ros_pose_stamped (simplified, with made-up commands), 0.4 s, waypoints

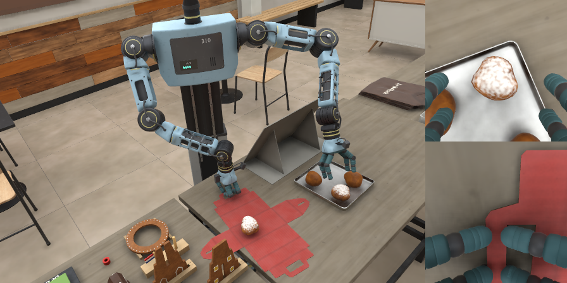R 335 44 -6, -1 0 -100, 93 37 -1, 6, tips 19 -11 109, 19 11 109, -19 11 109, -19 -11 109. L 440 462 111, 47 9 -88, 19 -98 1, 84, tips 19 50 131, 19 -50 131, -19 -50 131, -19 50 131. Base. Camera 1357 -56 939, -83 5 -55, 13 99 -10
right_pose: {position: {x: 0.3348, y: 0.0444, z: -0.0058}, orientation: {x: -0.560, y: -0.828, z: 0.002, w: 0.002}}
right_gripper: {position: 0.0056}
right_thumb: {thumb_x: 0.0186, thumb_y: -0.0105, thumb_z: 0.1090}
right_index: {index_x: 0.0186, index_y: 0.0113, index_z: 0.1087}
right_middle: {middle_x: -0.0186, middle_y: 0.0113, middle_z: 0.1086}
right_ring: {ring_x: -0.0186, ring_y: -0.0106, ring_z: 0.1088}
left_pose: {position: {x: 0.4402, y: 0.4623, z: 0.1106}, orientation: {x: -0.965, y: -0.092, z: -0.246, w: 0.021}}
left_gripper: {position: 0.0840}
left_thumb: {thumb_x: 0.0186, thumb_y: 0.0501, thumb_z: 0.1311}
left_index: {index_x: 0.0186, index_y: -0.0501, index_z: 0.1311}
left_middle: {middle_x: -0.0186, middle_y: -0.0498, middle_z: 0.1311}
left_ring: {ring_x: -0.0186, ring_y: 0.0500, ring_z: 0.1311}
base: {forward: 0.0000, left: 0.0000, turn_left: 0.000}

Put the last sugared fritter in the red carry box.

right_pose: {position: {x: 0.3347, y: 0.0445, z: -0.0057}, orientation: {x: -0.560, y: -0.828, z: 0.002, w: 0.001}}
right_gripper: {position: 0.0000}
right_thumb: {thumb_x: 0.0186, thumb_y: -0.0074, thumb_z: 0.1075}
right_index: {index_x: 0.0186, index_y: 0.0059, index_z: 0.1054}
right_middle: {middle_x: -0.0186, middle_y: 0.0045, middle_z: 0.1036}
right_ring: {ring_x: -0.0186, ring_y: -0.0045, ring_z: 0.1048}
left_pose: {position: {x: 0.4530, y: 0.4646, z: 0.0714}, orientation: {x: -0.965, y: -0.092, z: -0.246, w: 0.021}}
left_gripper: {position: 0.0772}
left_thumb: {thumb_x: 0.0186, thumb_y: 0.0456, thumb_z: 0.1311}
left_index: {index_x: 0.0186, index_y: -0.0450, index_z: 0.1311}
left_middle: {middle_x: -0.0186, middle_y: -0.0448, middle_z: 0.1311}
left_ring: {ring_x: -0.0186, ring_y: 0.0449, ring_z: 0.1311}
base: {forward: -0.0002, left: 0.0001, turn_left: 0.000}
